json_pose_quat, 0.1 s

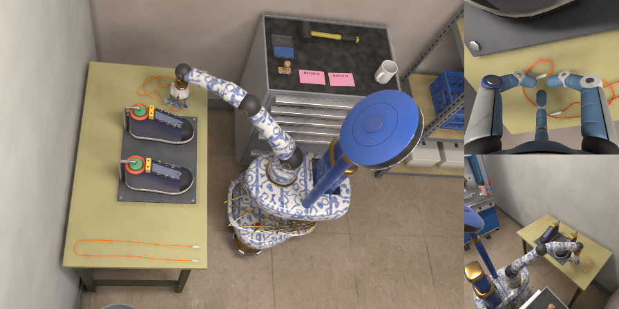R 589 -272 30, 4 1 -100, 79 -61 2, 19, tips 0 -17 133, 15 8 133, -15 9 133. Base. Camera 627 930 1962, -14 -44 -89, -99 -2 17
{"arm": {"position": [0.589, -0.272, 0.030], "rotation": [0.003, 0.898, 0.440, 0.021], "gripper": 0.019, "thumb": [0.000, -0.017, 0.133], "index": [0.015, 0.008, 0.133], "middle": [-0.015, 0.009, 0.133]}, "base": [0.000, 0.000, 0.000]}

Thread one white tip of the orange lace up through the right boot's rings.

{"arm": {"position": [0.591, -0.271, 0.031], "rotation": [0.010, 0.795, 0.606, 0.030], "index": [0.016, 0.009, 0.133], "middle": [-0.016, 0.009, 0.133]}}
